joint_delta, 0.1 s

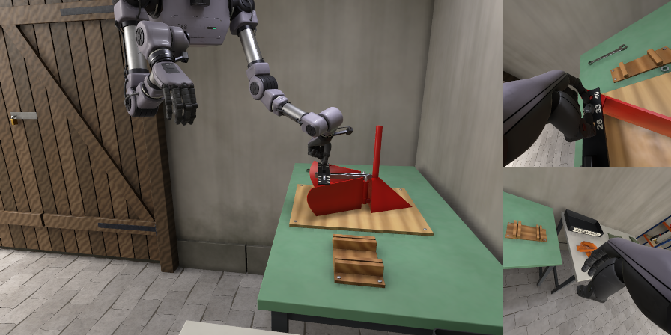R joints 8 5 124 4 -94 3, 474 -290 395, 0 0 -100, 100 0 0, 27, tips 15 26 125, 22 68 126, 5 68 125, -13 68 121, -33 69 109. L joints 20 0 52 -19 -105 150, 393 344 130, 0 0 -100, 86 -51 0, 9, tips 15 -30 108, 22 -63 109, 5 -43 74, -11 -40 66, -27 -38 59. Torso joints 733. Base. Camera 1238 -679 516, -75 59 -29, 62 78 -3

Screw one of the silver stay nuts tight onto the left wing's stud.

R500500500500500500501t500500500i500501500m500500500r500500500l500500500 L482492520460518443495t500497500i500504500m500500500r500500500l500500500 B500500500
